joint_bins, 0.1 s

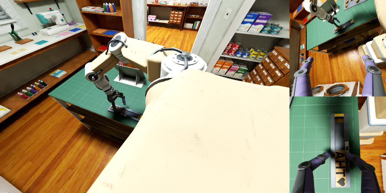R joints 86 37 -122 73 -73 19 40, 327 -383 925, -36 0 -93, 7 100 -3, 43, tips 0 -30 146, 0 30 147. L joints 112 33 -72 142 -66 4 -169, 289 45 1252, 25 -58 -77, -88 19 -43, 126, tips 0 75 146, 0 -74 147. Torso joints 641. Base. Head -70 50. Camera 43 -73 1506, 22 -60 -77, -94 -34 0

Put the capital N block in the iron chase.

129 138 131 140 123 117 152 87 128 128 128 128 128 128 128 128 128 128 128 128 128 255 128 128 128 128 128 128 128 128 128 128 128 128
